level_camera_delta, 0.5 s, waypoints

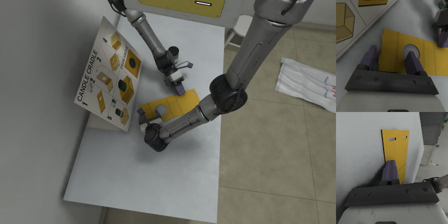R 84 941 535, 47 56 -68, 32 -83 -46, 0. L -66 927 393, -22 57 80, 93 -12 34, 70. Base. Camera 955, 2 91 41, 100 -2 0

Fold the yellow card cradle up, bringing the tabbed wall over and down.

R499507500502500501500 L508476501507499482460
